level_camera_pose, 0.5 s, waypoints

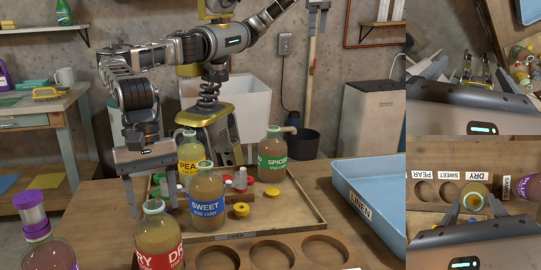R -110 340 484, 10 95 -29, -94 0 -33, 64. L 403 102 1156, 0 100 0, -57 0 -82, 110. Base. Camera 529, -2 38 92, 100 5 0
R473585371510595471406500467064 L601526539500600500443500418110 B500500500

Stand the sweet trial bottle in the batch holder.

R475577379509596472406500466067
